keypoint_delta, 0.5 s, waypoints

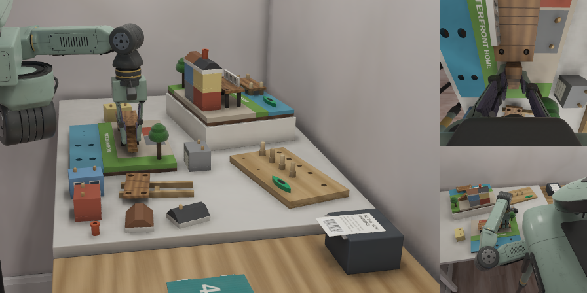R -219 574 1589, 1 100 -2, 98 -1 21, 23. Base. Camera 645, 1 36 93, 100 -2 0

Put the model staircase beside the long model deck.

R500514500509499502490499498 B499500500
